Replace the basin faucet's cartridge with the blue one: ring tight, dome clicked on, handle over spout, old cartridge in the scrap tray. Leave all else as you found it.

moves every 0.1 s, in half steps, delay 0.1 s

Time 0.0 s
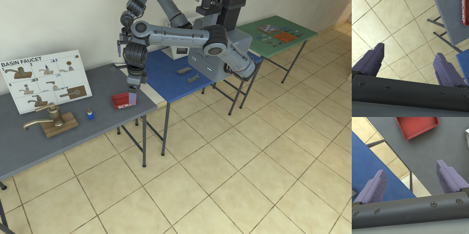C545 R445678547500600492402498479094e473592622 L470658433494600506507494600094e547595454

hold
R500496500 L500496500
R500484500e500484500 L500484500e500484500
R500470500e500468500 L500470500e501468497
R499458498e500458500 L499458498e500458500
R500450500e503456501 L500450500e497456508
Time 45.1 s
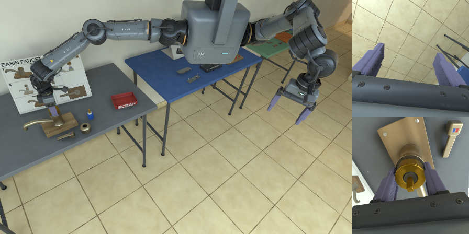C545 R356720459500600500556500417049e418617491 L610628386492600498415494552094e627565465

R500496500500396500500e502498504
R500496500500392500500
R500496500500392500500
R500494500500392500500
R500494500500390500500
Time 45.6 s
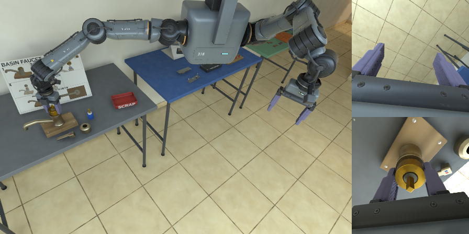C545 R356720459500600500600500502049e418617491 L610628386492600498415494552094e627565465

R500494500500390500500
R498494501502392499500
R498494501502392499500
R498494501500392500500
R500494500500392500500e499494503
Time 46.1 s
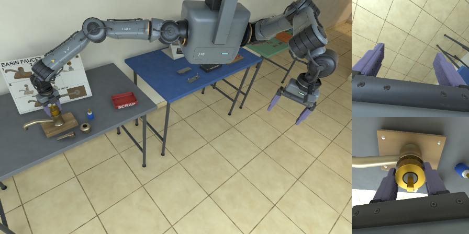C545 R356720459500600500549500587049e418615490 L610628386492600498415494552094e627565465

R500494500500390500500
R500494500500390500500
R498494501500392500500
R498494501500392500500
R500494500500392500500
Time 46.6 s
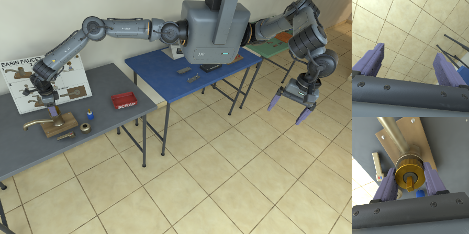C545 R356720459500600500450500586049e418614490 L610628386492600498415494552094e627565465

R500494500500390500500
R500494500500390500500e500492500
R500494500501392502500
R500494500501392502500
R500494500500390500500
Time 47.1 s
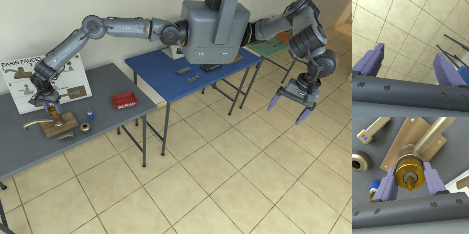C545 R356720459499600500400499500049e419611489 L610628386492600498415494552094e627565465

R500500500502398499500
R500500500500438500500
R500500500500480500500
hold
R500500500
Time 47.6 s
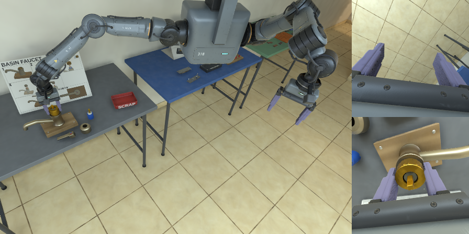C545 R356720459500600500417500444049e419609488 L610628386492600498415494552094e627565465

R500496500500500500500
R500490500
R500480500
R500468500
R500454500
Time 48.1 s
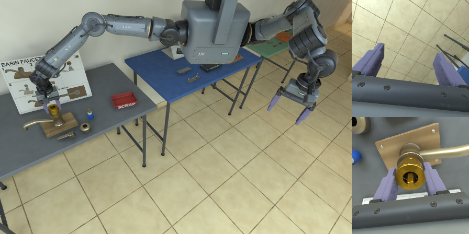C545 R357717459500600500417500444049e419607488 L610628386492600498415494552094e627565465

R508440511
R522438529500498500500
R542460550500496500500
R558486569501496497500
R565500577501496497500
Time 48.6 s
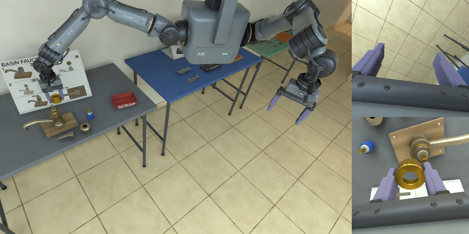C545 R363704467499600500418499442049e422590494 L610628386492600498415494552094e627565465

R563502578499494498500
R561512574500494500500e513464543
R558528569500494500500e507482535
R547554555502492499500e495510516
R532576540502494499500
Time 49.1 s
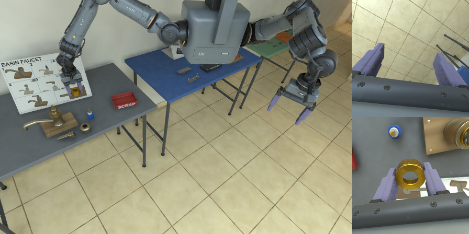C545 R380709487499600500422499438049e426578505 L610628386492600498415494552094e627565465

R519590519499494498500
R506596508500494500500
R501598502500496500500
R500594500500496500500
R500578500501496502500
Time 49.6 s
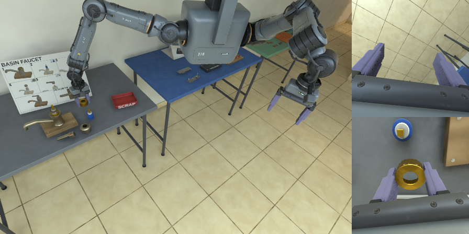C545 R383735491501600500425501434049e419595501 L610628386492600498415494552094e627565465

R499560498499496503500
R498542501
R498528501
R498514501
hold
